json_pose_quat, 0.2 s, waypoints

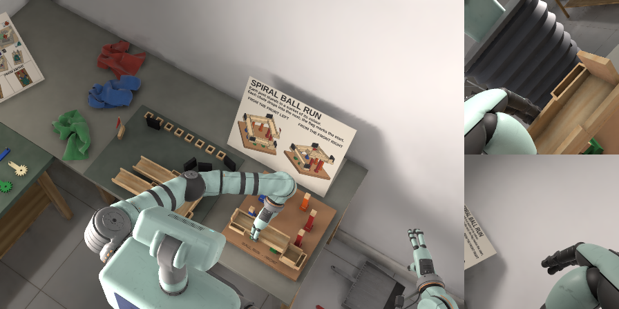R 457 -462 1133, 50 29 -82, 71 41 58, 81, tips 13 -10 103, 18 89 104, 3 90 105. L 405 -43 837, 0 0 -100, 100 -1 0, 52, tips 12 -9 104, 17 -75 107, 3 -72 105. Base. Camera -203 -299 2501, 42 25 -87, 53 -85 1
{"right": {"position": [0.457, -0.462, 1.133], "rotation": [0.152, 0.476, 0.826, 0.263], "gripper": 0.081, "thumb": [0.013, -0.010, 0.103], "index": [0.018, 0.089, 0.104], "middle": [0.003, 0.090, 0.105]}, "left": {"position": [0.405, -0.043, 0.837], "rotation": [0.003, -0.712, -0.702, 0.000], "gripper": 0.052, "thumb": [0.012, -0.009, 0.104], "index": [0.017, -0.075, 0.107], "middle": [0.003, -0.072, 0.105]}, "base": [0.000, 0.000, 0.000]}

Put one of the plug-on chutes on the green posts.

{"right": {"position": [0.457, -0.463, 1.133], "middle": [0.003, 0.089, 0.105]}, "left": {"rotation": [0.002, -0.711, -0.703, 0.000], "gripper": 0.037, "thumb": [0.012, -0.022, 0.103], "index": [0.017, -0.074, 0.108], "middle": [0.004, -0.061, 0.104]}}
